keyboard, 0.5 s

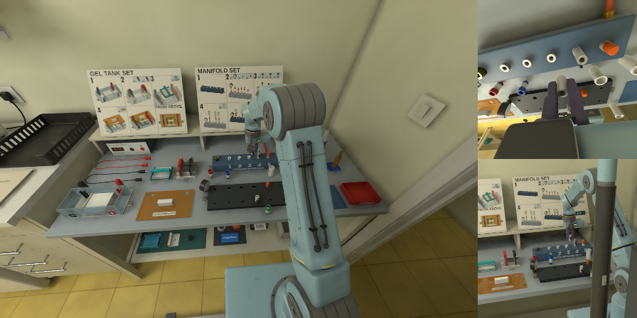R 58 514 587, 1 100 -1, 100 0 8, 14. Base. Head -4 44. Camera 636, 0 70 72, 100 0 0

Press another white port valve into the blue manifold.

> a10 f10 w16 x14
